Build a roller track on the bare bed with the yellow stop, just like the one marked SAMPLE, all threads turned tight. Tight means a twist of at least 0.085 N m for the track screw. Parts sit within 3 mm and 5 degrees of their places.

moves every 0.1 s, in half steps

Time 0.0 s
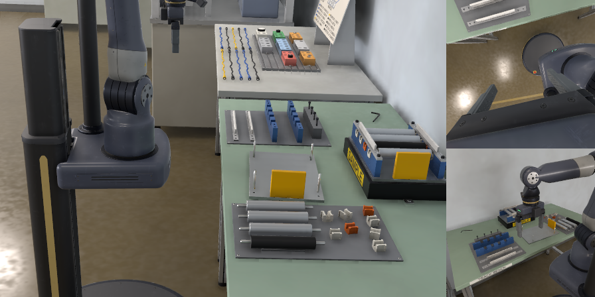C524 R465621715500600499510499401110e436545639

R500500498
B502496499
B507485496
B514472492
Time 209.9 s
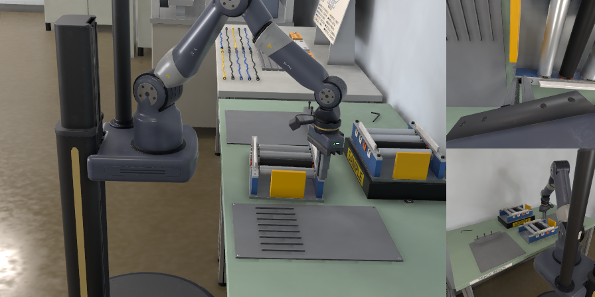C524 R570676608499600500467500594010e510565635

hold
hold
R500498500500500500500
hold
hold
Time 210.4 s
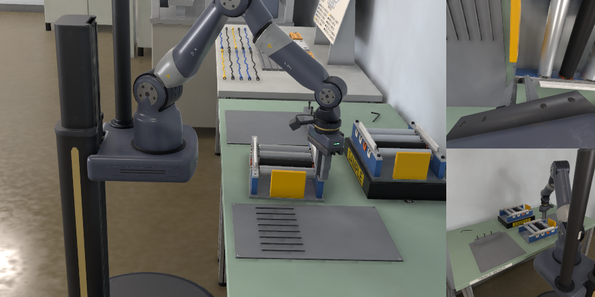C524 R570676608499600500467500594020e511565635

hold
R498486500
R498470502500498500500
R498452513500490500500
R501444526500478500503
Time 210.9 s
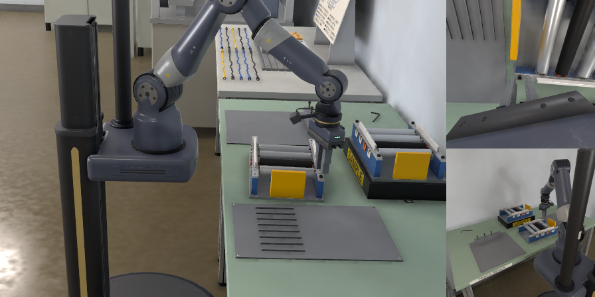C524 R570671609499600500464500593020e508562636

R503456548500460500500
R504474568500444500500
R508488588500426500500
R510496602500414500500
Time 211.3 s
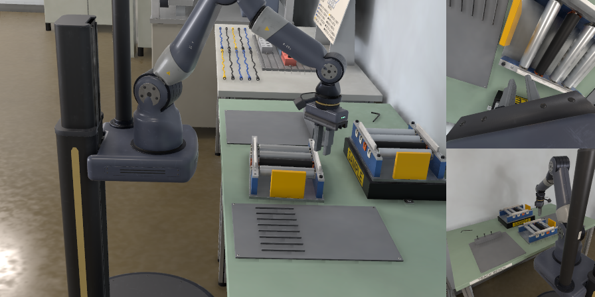C524 R572664623499600499430500571023e505559644

R510498612502408500500
R508500612502408500500
R508500612500404500500
R510500612500406500500
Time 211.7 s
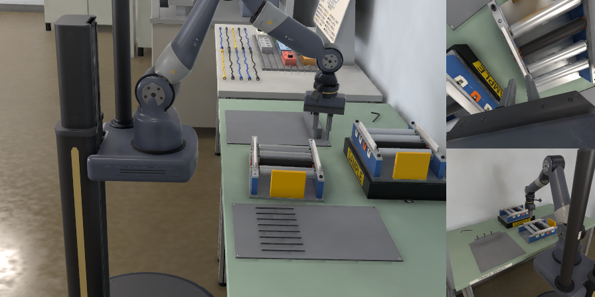C524 R574664647499600499400499508023e505558654

R510498612502406500500
R508498612502404500500
R508498610500406500500
R510500614500404500500
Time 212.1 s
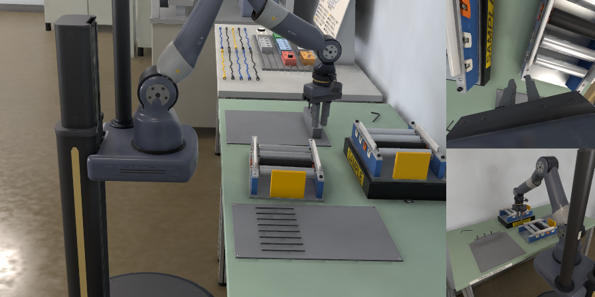C524 R577664671500600499419499441023e507559664

R510500614502404502500
R510498612502406502500
R508500612502406500500
R508500610502406500500
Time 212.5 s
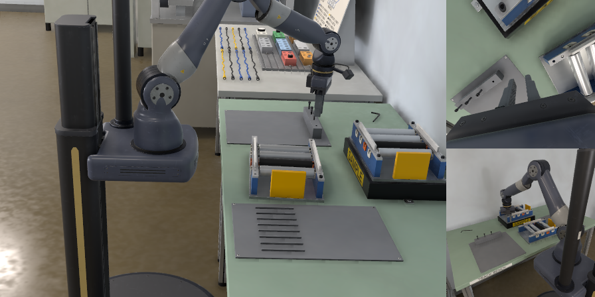C524 R579664696499600499477499403023e510563674

R508498610500404500500
R509498608500408500500
R508500600502416500500
R507502584502426500500
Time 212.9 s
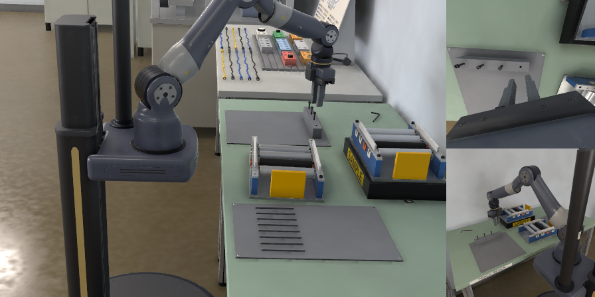C524 R582664719499600499544499410023e514569686

R504512566502442500500
R503524548502458500500
R500530524502476500500
R501528508
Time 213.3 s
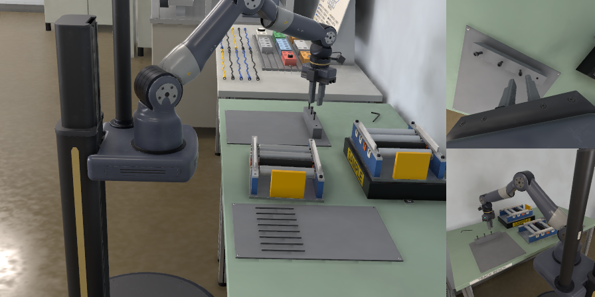C524 R583669731499600499571500430023e517575692

R500516500500498498500
R498504498
hold
hold
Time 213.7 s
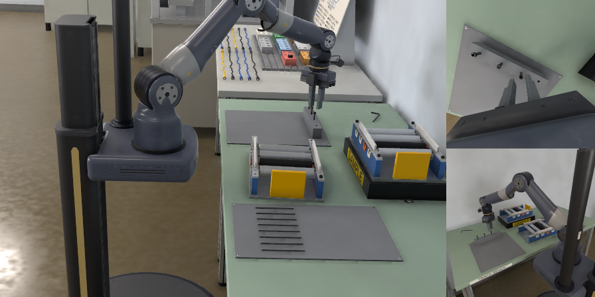C524 R583671731500600499572499430023e517576693

hold
hold
R499498496
R499498494
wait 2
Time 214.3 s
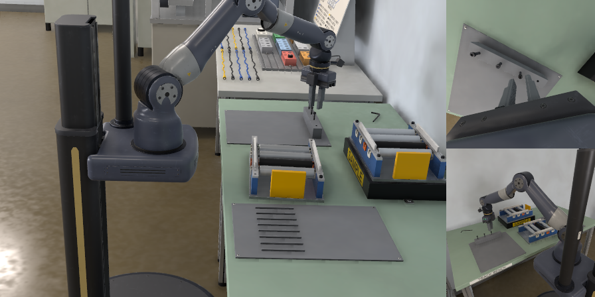C524 R583671730500600499572500430023e517575692

hold
R498510498
R498522498500502500500
R498526498
R498522498
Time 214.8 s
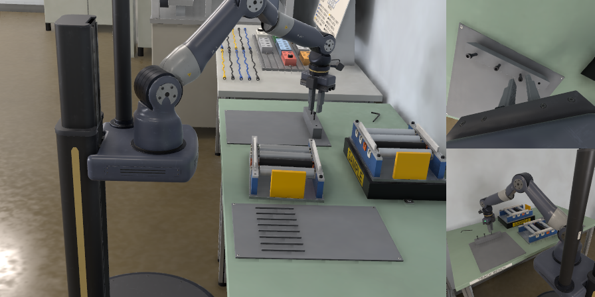C524 R583675731500600499571499430023e518577693

R498514498
hold
hold
R498498498502500500478
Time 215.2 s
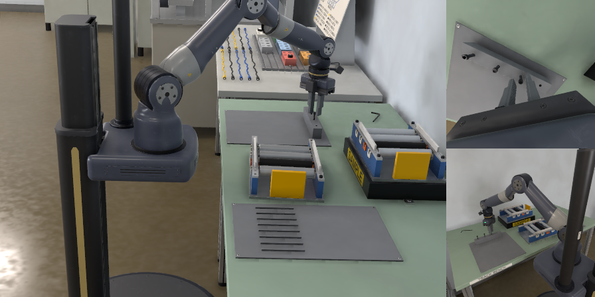C524 R583677731500600499571500430023e519578694

hold
R497498496500500500500
hold
hold
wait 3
